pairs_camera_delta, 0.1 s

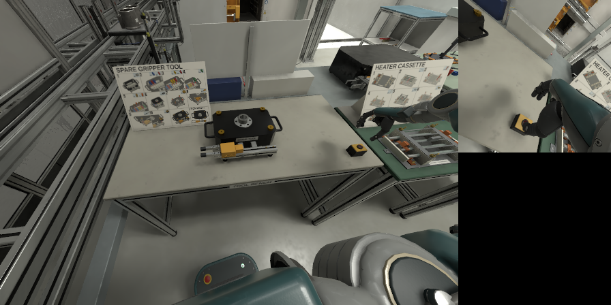R 551 -86 610, -3 59 81, -13 -80 58, 59, tips 15 10 124, 24 83 125, 6 84 125, -10 40 66, -21 39 59. Base. Head -17 52. Camera 1421, 0 -61 -79

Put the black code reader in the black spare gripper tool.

position x=+32 y=+20 z=+28 rotation rx=+0.2 ry=+0.3 rz=-0.2 grip=-1 thumb thumb_x=+0 thumb_y=+0 thumb_z=+0 index index_x=+0 index_y=+0 index_z=+0 middle middle_x=+0 middle_y=+0 middle_z=+0 little little_x=+0 little_y=+0 little_z=+0 | base forward=+0 left=+0 turn_left=+0.0
